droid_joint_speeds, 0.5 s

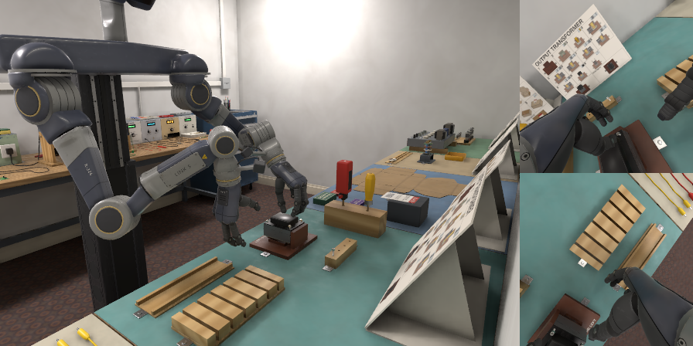R joints -22 32 -22 89 19 -113 141, 402 95 122, 0 71 -71, 0 -71 -71, 88, tips 15 -5 124, 24 98 125, 6 99 126, -10 41 66, -21 39 59. L joints 79 52 -99 118 30 -71 41, 441 233 127, 0 -2 -100, -100 0 0, 22, tips 15 -28 125, 24 -65 126, 7 -65 125, -10 -41 66, -21 -39 59. Torso joints 630. Base. Camera 934 -541 479, -59 77 -25, 79 61 -2

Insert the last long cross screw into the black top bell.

[0.00, 0.00, 0.00, 0.00, 0.00, 0.00, 0.00, 0.08, 0.000, 0.000, 0.000, 0.000, 0.000, 0.000, 0.000, 0.000, 0.000, 0.000, 0.000, 0.000, 0.000, 0.000, 0.000, -0.74, 0.16, 0.45, -0.82, 0.20, 0.18, -0.11, 0.77, 0.000, 0.000, 0.000, 0.000, 0.000, 0.000, 0.000, 0.000, 0.000, 0.000, 0.000, 0.000, 0.000, 0.000, 0.000, 0.000, 0.000, 0.000, 0.000]
